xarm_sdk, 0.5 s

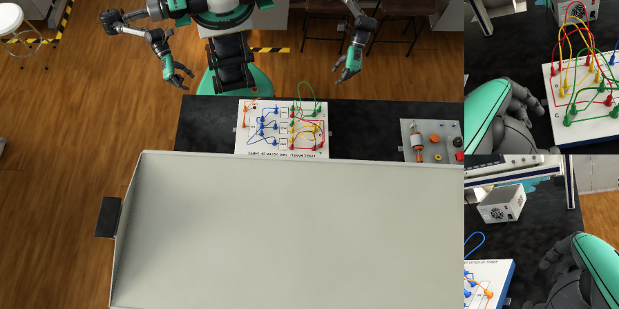R 512 -212 267, 33 66 -67, 90 -44 1, 30, tips 15 16 125, 15 78 125, 6 43 74, -10 40 66, -22 39 60. L 584 395 206, -5 -44 -90, -100 8 2, 29, tips 15 -16 124, 15 -77 126, 6 -43 74, -10 -40 66, -22 -39 59. Base. Camera 1359 -93 1396, -40 0 -92, 18 98 -8
right.set_servo_cartesian([511.6, -211.7, 266.9, 179.3, -47.8, 64.7])
right.set_gripper_position(264)
right.move_thumb(15.1, 15.8, 124.5)
right.move_index(15.2, 78.0, 125.5)
right.move_middle(5.9, 43.1, 74.3)
right.move_ring(-9.8, 40.4, 66.1)
right.move_little(-21.7, 39.1, 59.8)
left.set_servo_cartesian([584.5, 395.2, 205.9, 178.9, -26.2, -93.9])
left.set_gripper_position(259)
left.move_thumb(15.1, -15.9, 124.5)
left.move_index(15.2, -77.3, 125.8)
left.move_middle(6.0, -43.1, 73.9)
left.move_ring(-10.1, -40.3, 65.7)
left.move_little(-21.7, -38.8, 59.1)
base.move(0.0, 0.0, 0.0)

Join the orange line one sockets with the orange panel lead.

right.set_servo_cartesian([507.4, -216.2, 262.9, 179.5, -47.7, 64.7])
right.set_gripper_position(262)
right.move_thumb(15.2, 15.8, 124.0)
right.move_middle(5.8, 43.3, 73.7)
right.move_ring(-9.9, 40.6, 65.6)
right.move_little(-21.6, 39.1, 60.0)
left.set_servo_cartesian([590.4, 406.1, 204.5, 179.0, -25.9, -93.8])
left.set_gripper_position(262)
left.move_thumb(15.2, -15.5, 124.4)
left.move_middle(5.8, -43.4, 73.6)
left.move_ring(-10.1, -40.5, 65.5)
left.move_little(-21.5, -39.6, 59.0)
base.move(0.0, -0.1, 0.0)
